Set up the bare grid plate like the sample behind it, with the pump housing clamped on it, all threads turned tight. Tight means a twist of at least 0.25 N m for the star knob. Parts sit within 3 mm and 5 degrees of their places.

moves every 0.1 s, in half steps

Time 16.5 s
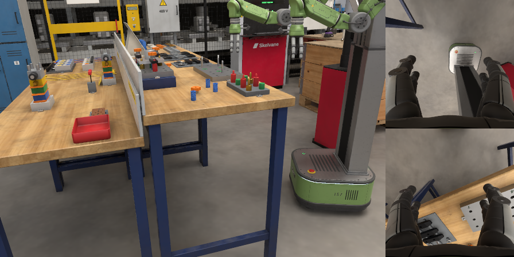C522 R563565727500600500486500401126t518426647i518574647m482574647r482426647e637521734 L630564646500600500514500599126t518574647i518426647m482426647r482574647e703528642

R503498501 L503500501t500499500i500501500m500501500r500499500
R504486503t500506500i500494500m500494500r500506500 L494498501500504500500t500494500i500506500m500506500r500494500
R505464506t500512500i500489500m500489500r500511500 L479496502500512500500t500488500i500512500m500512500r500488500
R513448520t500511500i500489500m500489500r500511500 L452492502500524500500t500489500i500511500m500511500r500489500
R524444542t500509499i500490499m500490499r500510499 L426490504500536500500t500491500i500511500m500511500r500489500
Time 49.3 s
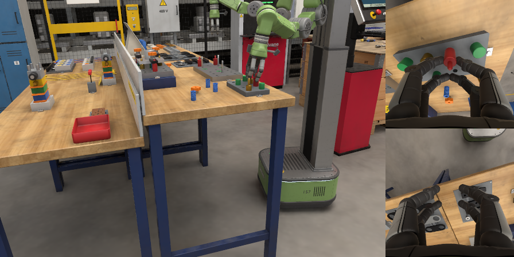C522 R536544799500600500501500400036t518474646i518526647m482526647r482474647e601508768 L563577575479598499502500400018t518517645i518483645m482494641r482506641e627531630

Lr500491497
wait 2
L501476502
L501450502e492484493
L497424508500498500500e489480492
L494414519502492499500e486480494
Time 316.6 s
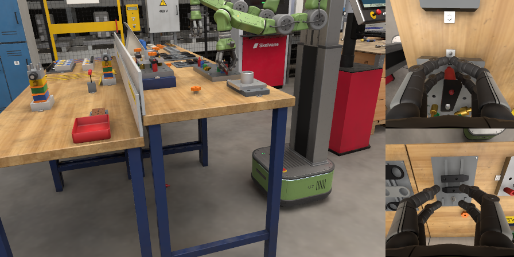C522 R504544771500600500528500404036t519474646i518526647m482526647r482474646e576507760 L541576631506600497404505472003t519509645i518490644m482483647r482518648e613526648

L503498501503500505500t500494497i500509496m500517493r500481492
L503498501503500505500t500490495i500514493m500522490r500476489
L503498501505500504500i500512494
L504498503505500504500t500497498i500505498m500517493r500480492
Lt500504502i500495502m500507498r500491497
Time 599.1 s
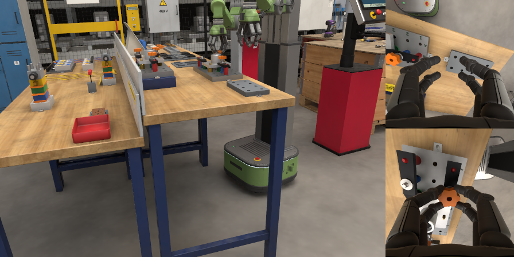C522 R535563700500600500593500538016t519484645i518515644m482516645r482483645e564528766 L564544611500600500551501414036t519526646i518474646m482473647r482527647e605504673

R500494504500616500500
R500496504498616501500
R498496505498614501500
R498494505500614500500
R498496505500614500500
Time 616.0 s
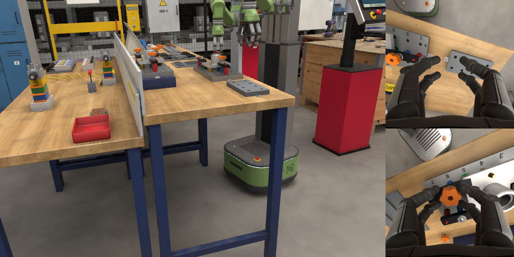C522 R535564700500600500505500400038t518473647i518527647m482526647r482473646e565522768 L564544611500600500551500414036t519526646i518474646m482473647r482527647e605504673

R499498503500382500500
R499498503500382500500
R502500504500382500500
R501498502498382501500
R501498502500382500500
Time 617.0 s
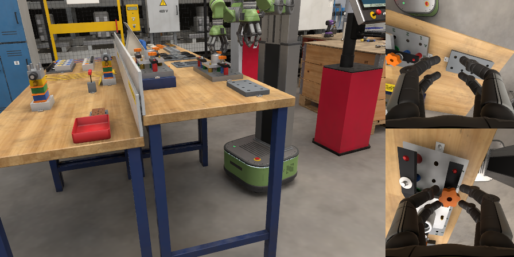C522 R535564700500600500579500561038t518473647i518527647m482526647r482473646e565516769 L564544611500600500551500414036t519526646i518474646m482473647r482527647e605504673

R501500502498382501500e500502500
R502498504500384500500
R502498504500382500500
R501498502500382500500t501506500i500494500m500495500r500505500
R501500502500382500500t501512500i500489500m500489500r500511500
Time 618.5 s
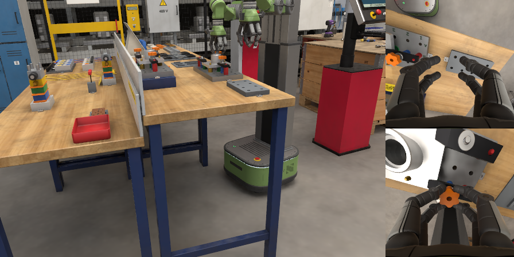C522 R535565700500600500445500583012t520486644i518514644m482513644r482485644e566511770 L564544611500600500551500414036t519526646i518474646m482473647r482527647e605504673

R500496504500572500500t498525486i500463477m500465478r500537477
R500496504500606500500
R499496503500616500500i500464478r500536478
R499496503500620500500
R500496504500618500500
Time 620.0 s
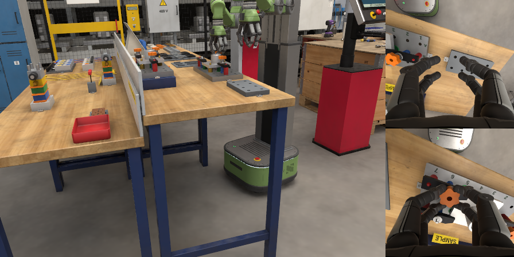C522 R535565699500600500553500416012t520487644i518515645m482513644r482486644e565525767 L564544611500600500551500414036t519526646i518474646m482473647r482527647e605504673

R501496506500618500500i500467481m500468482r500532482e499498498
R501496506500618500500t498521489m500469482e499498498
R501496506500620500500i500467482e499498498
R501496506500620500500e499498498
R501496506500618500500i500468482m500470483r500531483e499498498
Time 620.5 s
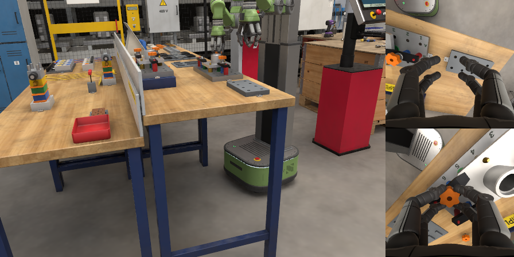C522 R535565699500600500450500414013t520486645i518515645m482513644r482486644e565525767 L564544611500600500551500414036t519526646i518474646m482473647r482527647e605504673

R501496506500618500500
R501496506500618500500t499518491i500471485m500473486r500528486e498510496
R501496506500618500500t499506497i500486494m500488495r500513495
R501496506500592500500t499493501i500504501m500506501r500495501
R503498505500546500500t499488502i500511502m500513502r500489502
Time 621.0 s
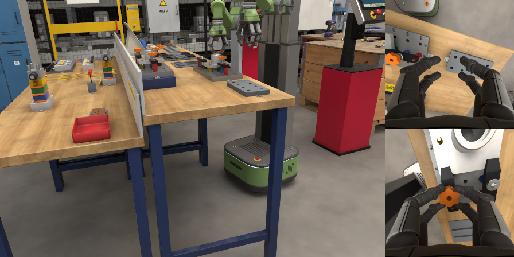C522 R535565700500600500400500490019t520482645i518517645m482516645r482483646e564528766 L564544611500600500551500414036t519526646i518474646m482473647r482527647e605504673

R503498505t499488502i500512502m500514502r500488502
R502498504500502500500t498490501i500512501m500513501r500489501
Rt499497500i500505500m500504500r500496500
R501500502t500501500i500500499m500499500r500500499
Ri500498500r500502500
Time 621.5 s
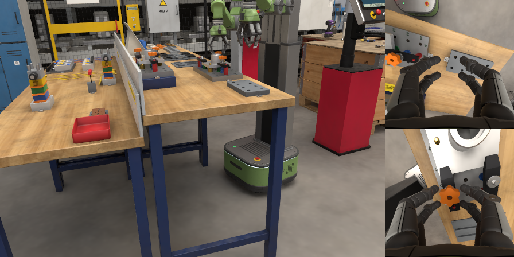C522 R535564700500600500400500493040t518472647i518528646m482527646r482473646e564528766 L564544611500600500551500414036t519526646i518474646m482473647r482527647e605504673

R500500504500472500500
R500500504500426500500
R502498504500394500500
R501498502500384500500
R501500502500382500500
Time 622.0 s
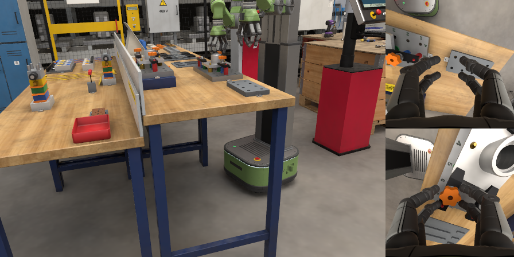C522 R535564700500600500435500424038t519473647i518527647m482526647r482474647e565525767 L564544611500600500551500414036t519526646i518474646m482473647r482527647e605504673

R501498502500382500500
R502498504500384500500
R501498502500382500500
R499500503500382500500
R500498504500384500500
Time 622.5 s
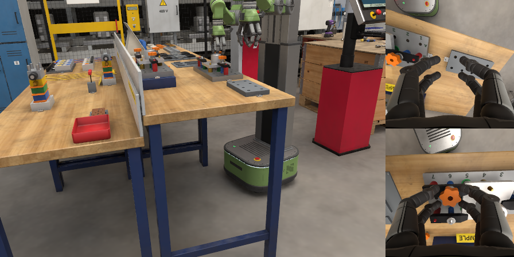C522 R535565700500600500537500407038t519473647i518527647m482526647r482474647e565520768 L564544611500600500551500414036t519526646i518474646m482473647r482527647e605504673

R502498504500384500500
R501498502500382500500
R501500502500382500500
R501500502500382500500
R502500504500382500500e500496500
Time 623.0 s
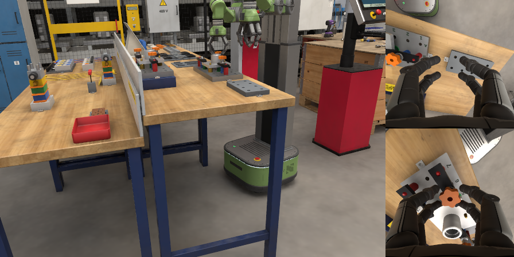C522 R535565700500600500600500490038t519473647i518527647m482526647r482474647e566515769 L564544611500600500551500414036t519526646i518474646m482473647r482527647e605504673

R502498504500382500500
R499498503500382500500
R499498503500382500500
R502500504500384500500
R502498504498382501500
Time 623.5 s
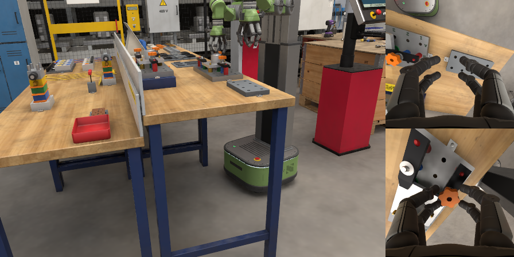C522 R535565700500600500555500584038t519473647i518527647m482526647r482474647e566512770 L564544611500600500551500414036t519526646i518474646m482473647r482527647e604504673

R502498504498382501500
R499498503500382500500
R501498502500382500500t500506500i500494500m500494500r500506500
R501500502500382500500t500512500i500488500m500489500r500511500
R501500502500408500500t500505498i500493498m500493498r500507498
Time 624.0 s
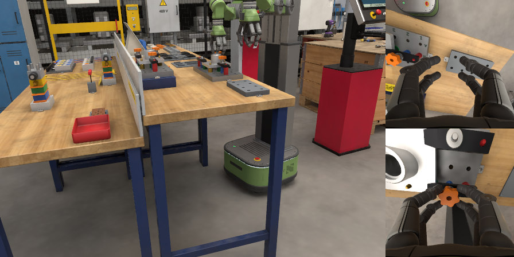C522 R535564700500600500453500588023t519481647i518520647m482520647r482479647e566510770 L564544611500600500551500414036t519526646i518474646m482473647r482527647e604504673

R501498502500454500500t500512495i500481492m500481493r500521492
R502498504t500521489i500468483m500470484r500533482
Rt499519492i500473487m500474487r500528486
Rt499520492i500472487m500473487r500530486
Rt499520491i500472486m500473486r500530485
Rt499521490i500471485m500472485r500531484
R500496504500526500500t499523488i500467482m500468482r500535481
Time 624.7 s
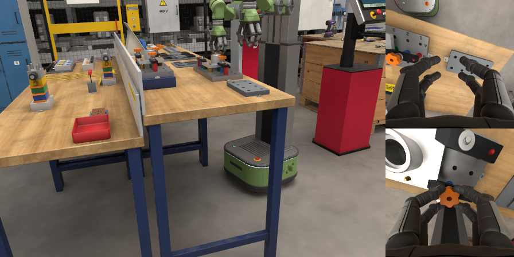C522 R535565700500600500443500582014t519485645i518515645m482514644r482484645e566511770 L564544611500600500551500414036t519526646i518474646m482473647r482527647e605504673

R500496504500574500500t499525486i500464479m500465479r500537478
R500496504500608500500
R500496504500620500500m500466480
R499496503500622500500t499525487i500466480m500467481r500537479
R499496503500622500500t498524487i500466481m500468481r500536479
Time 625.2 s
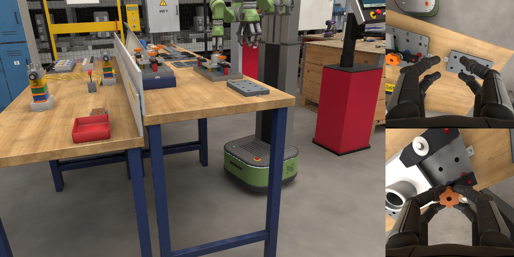C522 R535565700501600500530500595013t520486645i518514645m482513644r482485645e566516770 L564544611500600500551500414036t519526646i518474646m482473647r482527647e605504673

R500496504500622500500
R500496504500622500500t498523489i500467482m500468482r500535481
R500496504501620502500i500468482m500469482r500534481
R498496505500622500500
R498496505500622500500t499521489i500469483m500470483r500532482
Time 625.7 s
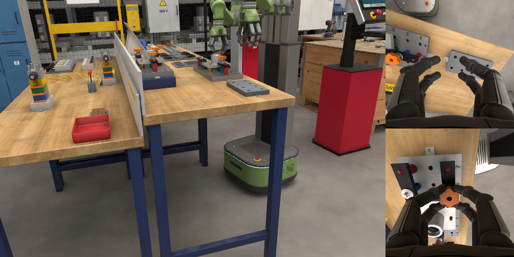C522 R535565700500600500599500515013t519486645i518514645m482514645r482485645e565522768 L564544611500600500551501414036t519526646i518474646m482473647r482527647e605504673

R498496505500622500500t499520490i500470485m500471485r500531484
R498496505500622500500t499519491i501472486m500472486r501530485e498506496
R499496507500622500500m501473486r501529485e498498496
R501498506500620500500t499518491i501473486m501474486r501527486e498500496
R501498506500620500500t499516492i501474487m501475487r501526487e499498498
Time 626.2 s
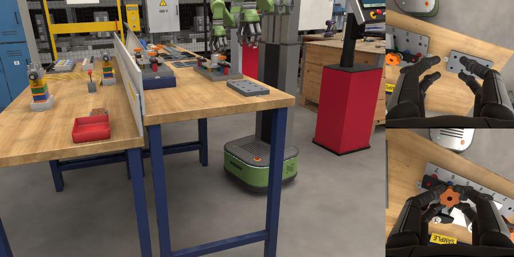C522 R535565699500600500556500417013t520486645i518515645m482514645r482485646e565525767 L564544611500600500551500414036t519526646i518474646m482473647r482527647e605504673

R501498506500604500500i501475488m501476488r501525488e499496498
R501498506500576500500t498515493i501475488m501476488r501524488
R501498506500554500500i501476488m501476488r501524488
R501498506500546500500i501476489m501476488r501524489
R501498506500546500500i501476489r501524489
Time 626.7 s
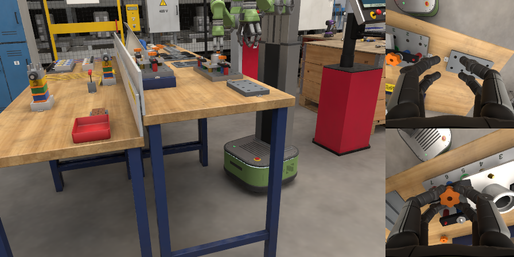C522 R535565700500600499491499400014t519485645i518515646m482515645r482485646e565526767 L564544611500600500551500414036t519526646i518474646m482473647r482527647e605504673

R501498506500546500500
R501498506502538499500
R501498506502528499500
R502498504498496501500i501476489m501476488r501523489
R502498504498486501500
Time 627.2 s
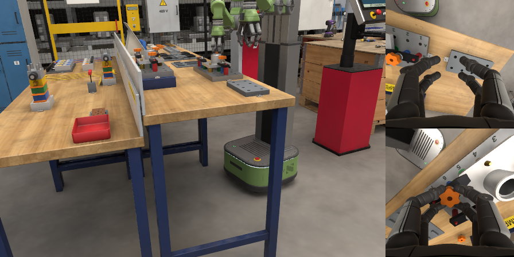C522 R535565699500600499469499405014t519485645i518515646m482515645r482485646e564528767 L564544611500600500551500414036t519526646i518474646m482473647r482527647e605504673

hold
hold
hold
R502498504500510500500t499519491i501471485m501472485r501528486
R502498504500522500500t499526485i501462476m501462476r501538477e500492500 Le499502498
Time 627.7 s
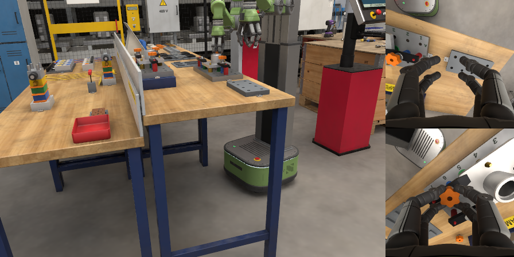C522 R535565699500600499467499406014t519486645i518515646m482514645r482485646e564528767 L564544611500600500551500414036t519526646i518474646m482473647r482527647e605504673

R502498504500526500500t499528484i501460474m501461474r501539475
R502498504500526500500t499529483i501460474m501460473r501540474
R502498504500518500500t499528484m501460474r501539475
hold
hold
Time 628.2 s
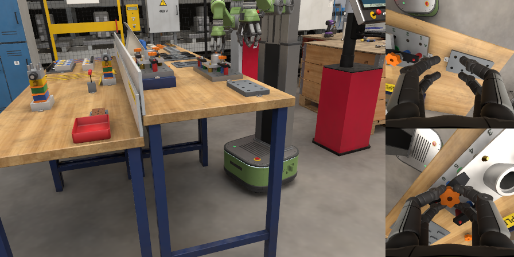C522 R535565700500600499456499410012t519486645i518515645m482514645r482486645e565527767 L564544611500600500551500414036t519526646i518474646m482473647r482527647e605504673

R502498504499516498500
R502498504499526498500
R502498504500522500500
hold
hold
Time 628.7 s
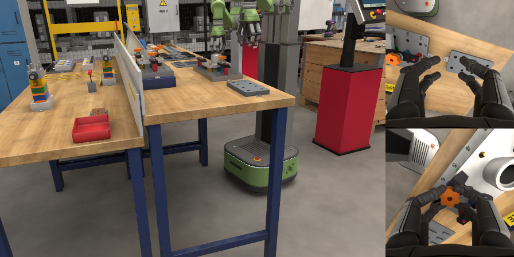C522 R535565700500600499447499415012t519486645i518515645m482514645r482486645e564527767 L564544611500600500551500414036t519526646i518474646m482473647r482527647e605504673

R502498504500496500500t499522489i501468483m501468482r501531483
R502498504500488500500t500508497i500488496m500488496r500512496e501488502 Le499502498
R502498504500490500500t500499500i500500501m500500501r500500501
Rt500499500i500501500m500501500r500499500
Rt499499499i500501499m500501499r500499499
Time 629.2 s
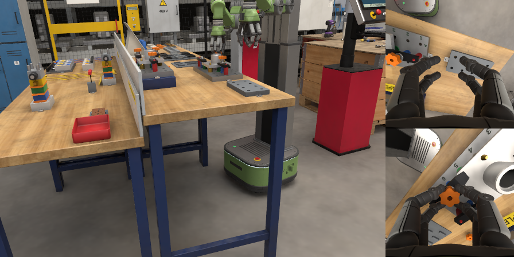C522 R535565700500600500453499412018t520484645i518518646m482517646r482484646e565526767 L564544611500600500551500414036t519526646i518474646m482473647r482527647e604504673

Rt499498499i500501499m500501499r500499499
Rt499494500i500505500m500505500r500493500
Rt499489501i500509500m500510500r500489500
Rt499488502i500511501m500512501r500488501
Rt500495501i500510501m500510501
R499494503i500503501m500503501r500498501
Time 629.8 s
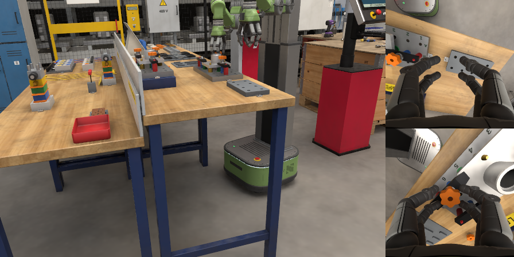C522 R535565700500600500453500412040t518472647i518528646m482528646r482472646e565526767 L564544611500600500551500414036t519526646i518474646m482473647r482527647e604504673

R499472503t500502500i500499500m500499500r500501500
R496452505500498500500m500498500r500502500
R467458510500480500500t500500501r500501500
R433478514500458500500t500499500
R403502521500440500500
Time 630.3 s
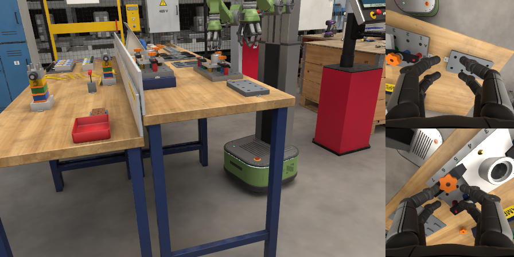C522 R528557701500600500466500406038t518473647i518527646m482527646r482473647e562520766 L564544611500600500551500414036t519526646i518474646m482473647r482527647e604504673

R384520523500428500500
R376530525500422500500
R373532524499422503500
R376532525499422503500
R379530526499422503500
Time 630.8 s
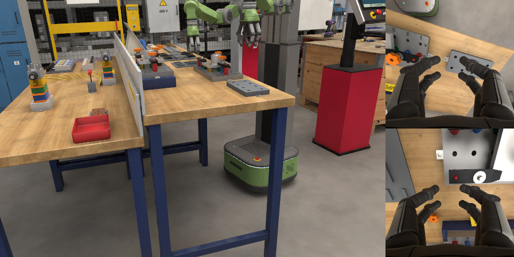C522 R495565707501600500535500406039t518473647i518527646m482527646r482473647e548517761 L564544611500600500551500414036t519526646i518474646m482473647r482527647e604504673

R379528526499424503500
R378530524497424504500
R379530523497424504500
R386528523499428503500
R421522516499450503500
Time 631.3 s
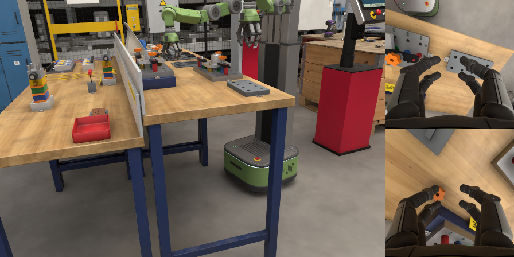C522 R463573713502600500587499450039t518473647i518527646m482527646r482473647e527509756 L564544611500600500551500414036t519526646i518474646m482473647r482527647e605504673

R457516508499472503500
R480510506500486504500
R491504505499492503500
R497502504499496503500
R496500502499498503500
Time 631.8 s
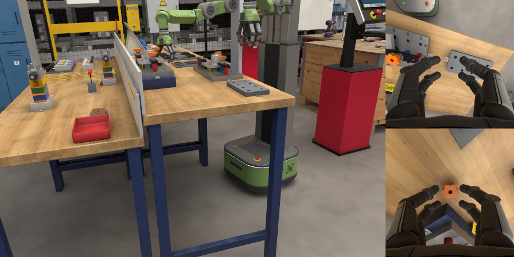C522 R456576714500600500593500464039t518472647i518527646m482527646r482473647e522507755 L564544611500600500551500414036t519526646i518474646m482473647r482527647e605504673

hold
hold
R501500502
hold
hold
hold
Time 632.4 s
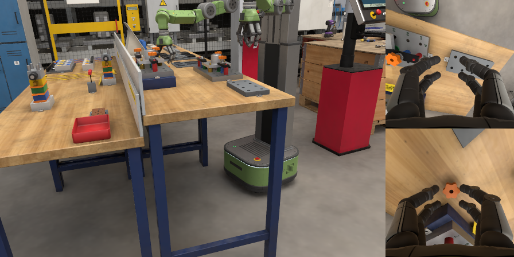C522 R456576714500600500593500464039t518472647i518527646m482527646r482473647e522508755 L564544611500600500551500414036t519526646i518474646m482473647r482527647e605504673

hold
R505516497
R507532496t500503500i500498500m500498500r500503500
R505538497t500508500i500492500m500492500r500509500
R504534500t500512500i500489500m500489500r500511500
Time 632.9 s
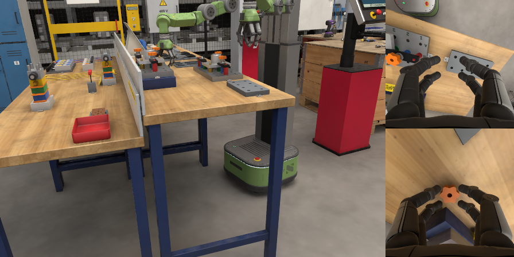C522 R457583713500600500593500464029t518478647i518523646m482523646r482478647e521509754 L564544611500600500551500414036t519526646i518474646m482473647r482527647e605504673

R503522501500500500500t500504499i500494499m500495499r500506498
Rt500514495i500480493m500480493r500521492
Rt500524488i500466482m500466482r500534481
Rt500530484i500459475m500459475r500542474
R502498504
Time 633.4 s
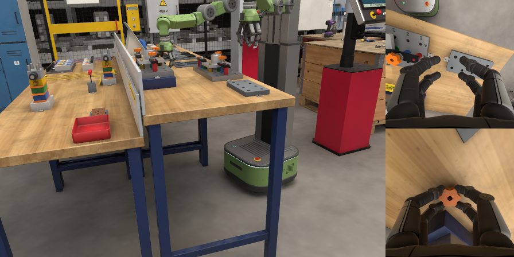C522 R457585713500600500593500464016t519485645i518517645m482517645r482484645e521510754 L564544611500600500551500414036t519526646i518474646m482473647r482527647e605504673

hold
Rt499527486r500539476
Rt499526486i500461476m500461476
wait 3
R503496501
hold
Rm500462477r500538477
hold
hold
R501474502
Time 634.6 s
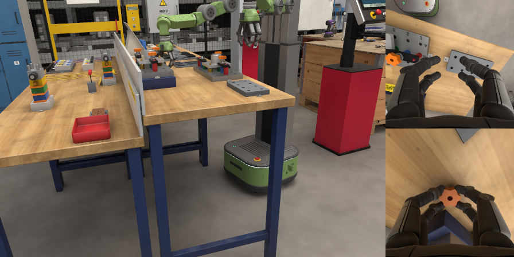C522 R457584713500600500593500464016t519485645i518517645m482517645r482484645e521510754 L564544611500600500551500414036t519526646i518474646m482473647r482527647e605504673

R501450502
R505438502500494500500
R512440501500488500500
R514446497500480500500
R518458495502472499500
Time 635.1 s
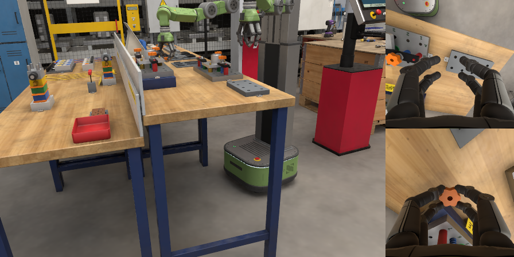C522 R458570712499600500596500472016t519485645i518517645m482517645r482484645e524507755 L564544611500600500551500414036t519526646i518474646m482473647r482527647e605504673

R524472494501464497500
R528482493499458498500
R529488492500454500500
R531490491500452500500
R531492491500450500500
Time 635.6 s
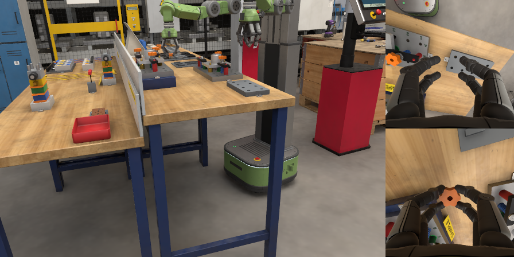C522 R465566710500600500599500511016t519485645i518517645m482517645r482484645e528505755 L564544611500600500551500414036t519526646i518474646m482473647r482527647e605504673

R531492491500450500500
R531492491500452500500
R532492493500452500500
R532492493500450500500e517488498 Le499502498
R533492490500450500500
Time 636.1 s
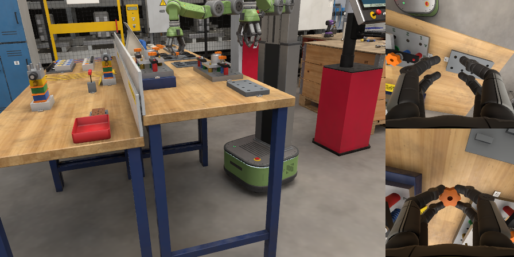C522 R473564707500600500584500554016t519485645i518517645m482517645r482484645e534504755 L564544611500600500551500414036t519526646i518474646m482473647r482527647e605504673

R531492491500452500500
R531494491501452497500
R531492491499452498500
R531490491500450500500
R532490493500450500500
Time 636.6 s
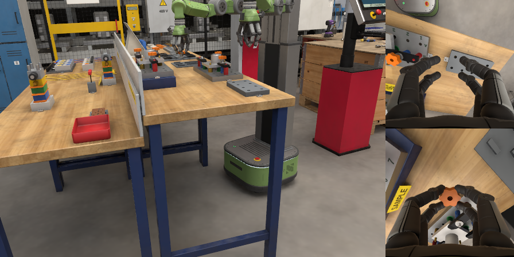C522 R481562703500600500551500586016t519485645i518517645m482517645r482484645e539503756 L564544611500600500551500414036t519526646i518474646m482473647r482527647e605504673

R532490493500452500500
R531492491500452500500
R531492491499452498500
R531492491499452498500
R531492491500452500500i501461476m501462476r501538477
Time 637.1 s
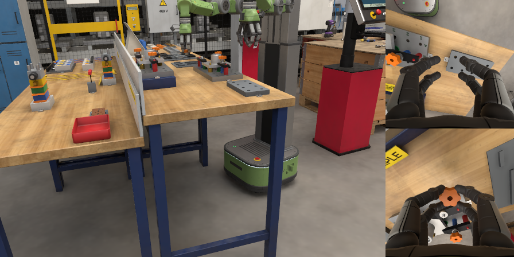C522 R490560700500600500508500600016t519485645i518517645m482517645r482484645e543501756 L564544611500600500551500414036t519526646i518474646m482473647r482527647e605504673

R529492492500450500500i501461476m501462476r501538477e513504500
R531492491500450500500i501461476m501462476r501538478e513508500
R530492493500452500500i501461476m501462477r501538478e513508500
R529490492500452500500i501461476m501461476r501538477e513502500
R531490491499450498500i501461476m501461476r501538477e511502499
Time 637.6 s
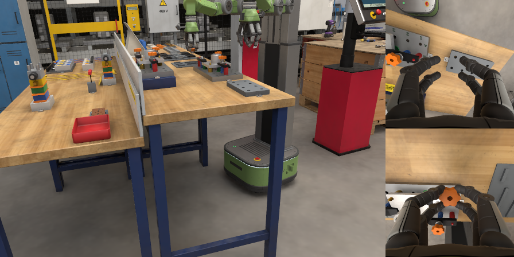C522 R498558698500600500463500593016t519485645i518517645m482516645r482484645e548502756 L564544611500600500551500414036t519526646i518474646m482473647r482527647e604505673

R531490491499450498500i501461475m501462476r501538477e511502499
R531492491500452500500i501461476m501462477r501538478e513502498
R532492493500452500500i501461476m501462477r501538478e513504498
R532492493500450500500i501461476m501461476r501538477e511506499
R529492492500450500500i501461476m501461476r501538477e510510497 Le499498498
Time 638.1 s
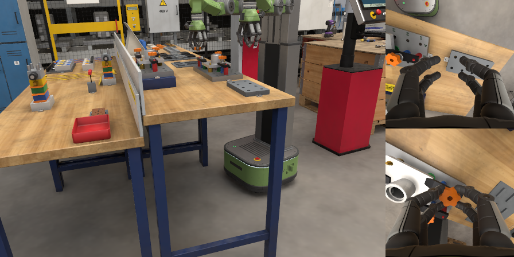C522 R506556695500600500425500566016t519485645i518517645m482516645r482484645e551503757 L564544611500600500551500414036t519526646i518474646m482473647r482527647e604505672

R528496493500454500500i501461475m501461476r501538477e510506497
R526502494499460498500i501461475m501461476r501538477e508500498
R516510496499476498500i501461475m501461476r502538477e504502500
R507518501500490500500i501461476m501461476r502538477e502510499 Le499498498
R502516504i502461476m502461476r502538477
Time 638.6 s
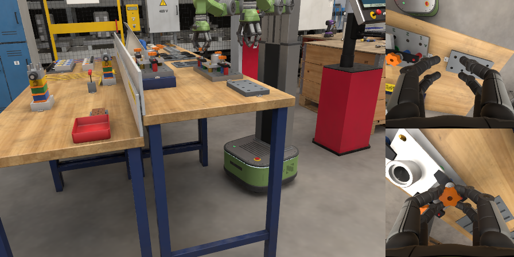C522 R511558693500600500409500542016t519485645i518517645m482516645r482484645e553505757 L564544611500600500551501414036t519526646i518474646m482473647r482527647e605504673

R499510503i502461475m502461476r502538477
R499506503i502461475m502461476r502538477
R502502504i502461475m502461476r502538477
R502500504t498526486i502461475m502461476r502538477
Ri502461475m502461476r502538477
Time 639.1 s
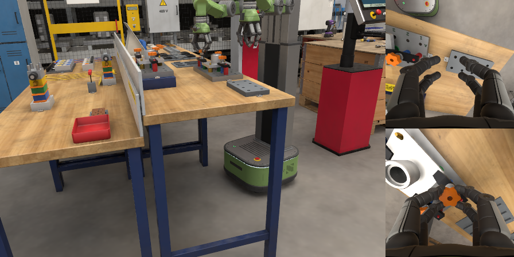C522 R511560693500600500409500542016t519485645i518516645m482516645r482484645e553506757 L564544611500600500551500414036t519526646i518474646m482473647r482527647e605504673

Ri502461476m502461476r502538478
Rt499526486i502461476m502461476r502538478
Ri502461475m502461475r502538477
Ri502461475m502461475r502538477
Ri502461475m502461475r502538477
R502502504i502461475m502461475r502539477
R501506506i502461475m502461475r502539477
R500508504i502461475m502461475r502539477
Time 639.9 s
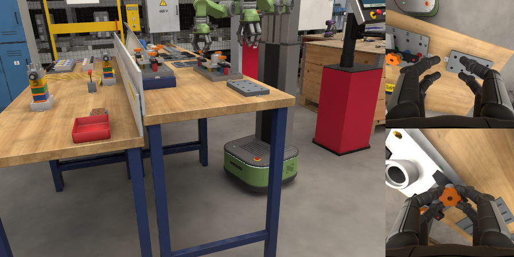C522 R511561693500600500409500542016t518484645i518516645m482517645r482484645e553506757 L564544611500600500551500414036t519526646i518474646m482473647r482527647e605504673

R502508504i502461475m502461475r502539477
R501508502i502461475m502461475r502539477
R502510504i502461475m502461475r502539477
R501508502i502461475m502461475r502538477
R502510504i502461475m502461475r502539477
